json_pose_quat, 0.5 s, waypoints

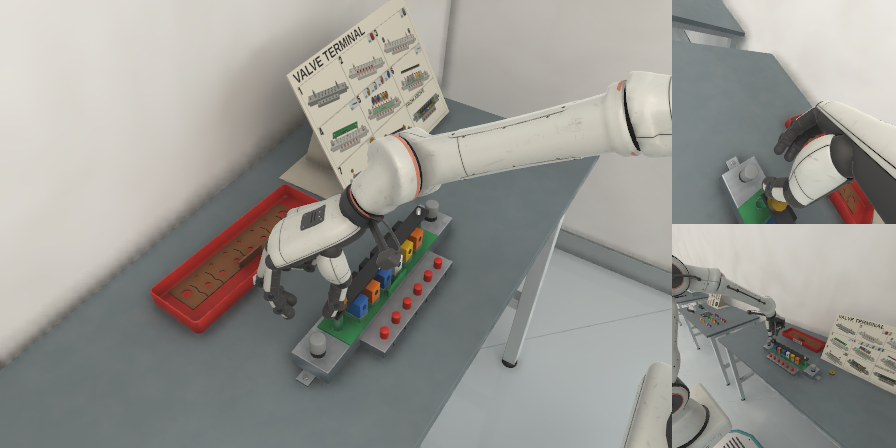R 671 125 929, -1 0 -100, 90 44 0, 40, tips 28 33 178, 34 94 178, 9 95 178, -14 57 94, -30 55 84. Base. Camera 306 631 1695, 38 -61 -69, -86 -51 -1
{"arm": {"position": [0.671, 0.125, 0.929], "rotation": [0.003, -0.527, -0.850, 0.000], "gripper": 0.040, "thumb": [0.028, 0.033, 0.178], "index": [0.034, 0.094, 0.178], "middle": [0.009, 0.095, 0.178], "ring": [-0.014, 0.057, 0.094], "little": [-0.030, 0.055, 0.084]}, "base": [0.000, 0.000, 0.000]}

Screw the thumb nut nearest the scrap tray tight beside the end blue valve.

{"arm": {"position": [0.656, 0.086, 0.930], "rotation": [0.000, -0.526, -0.851, -0.002], "gripper": 0.034, "thumb": [0.018, 0.039, 0.176], "ring": [-0.014, 0.056, 0.093]}}
